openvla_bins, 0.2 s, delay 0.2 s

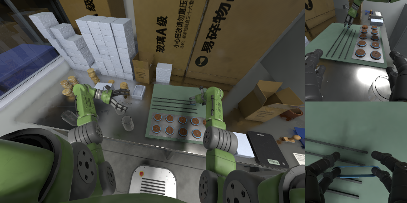R 362 -5 865, -4 16 99, 99 -10 6, 60, tips 19 -38 146, 18 38 147, -18 40 146, -18 -41 146. L -176 -8 679, 91 22 34, 4 79 -61, 126, tips 19 73 146, 18 -73 147, -18 -73 147, -18 73 147. Base. Camera 1510, 0 -61 -79

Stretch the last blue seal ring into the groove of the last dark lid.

132 152 112 117 101 76 122 128 128 128 128 128 128 128 127 128 128 129 128 128 128 128 128 128 128 255 128 128 128 128 128 128 128 128 128 128 128 128 128 128 128
